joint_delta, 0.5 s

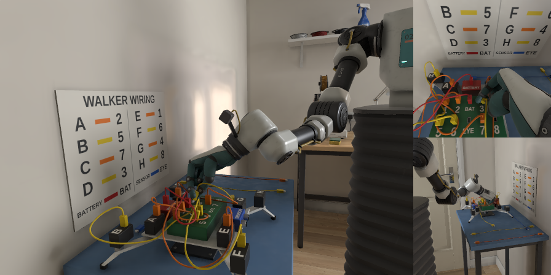R joints 39 0 48 -41 -56 109, 681 -317 97, 57 7 -82, 13 -99 1, 0, tips -4 47 117, 19 40 120, 7 45 63, -10 43 56, -22 42 51. Torso joints 399. Base. Camera 1025 111 324, -67 -72 -16, -73 69 -4

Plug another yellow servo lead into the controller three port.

R494502519510490480501t521519495i503489494m500500499r500500500l500500500 B500500499
